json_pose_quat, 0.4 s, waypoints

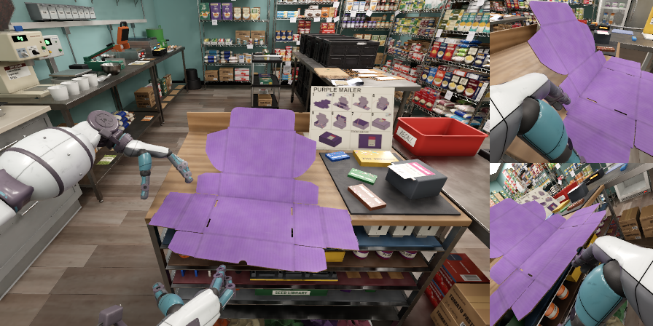R 550 121 1, 84 28 -47, 29 -96 -6, 119, tips 22 -14 152, 30 130 153, 6 130 154. L 830 244 62, -45 -33 -83, -59 81 -1, 119, tips 21 13 152, 30 -130 154, 5 -130 155. Base. Head 0 31. Camera 225 1 513, 85 0 -52, 0 -100 0
{"right": {"position": [0.550, 0.121, 0.001], "rotation": [0.099, -0.850, -0.110, -0.505], "gripper": 0.119, "thumb": [0.022, -0.014, 0.152], "index": [0.030, 0.130, 0.153], "middle": [0.006, 0.130, 0.154]}, "left": {"position": [0.830, 0.244, 0.062], "rotation": [0.276, 0.296, -0.909, 0.094], "gripper": 0.119, "thumb": [0.021, 0.013, 0.152], "index": [0.030, -0.130, 0.154], "middle": [0.005, -0.130, 0.155]}, "base": [0.000, 0.000, 0.000], "head": [0.000, 0.548]}

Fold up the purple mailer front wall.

{"right": {"position": [0.579, 0.103, -0.029], "rotation": [0.099, -0.849, -0.109, -0.508], "index": [0.030, 0.131, 0.153]}, "left": {"position": [0.798, 0.198, 0.056], "rotation": [0.208, 0.186, -0.959, 0.042]}}
